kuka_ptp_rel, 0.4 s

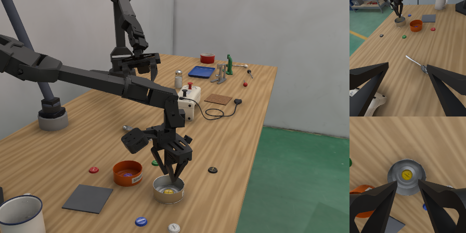R joints 25 32 74 0 73 158, 512 -255 863, 1 0 -100, 74 -68 0, 36. L joints 53 -8 125 22 17 137, 300 110 958, 35 -65 -68, -93 -29 -20, 66. Camera 703 -908 1332, -24 88 -41, 96 28 2

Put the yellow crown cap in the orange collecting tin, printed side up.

R: PTP_REL {A1 0.00, A2 2.90, A3 2.90, A4 0.00, A5 -5.07, A6 0.00}
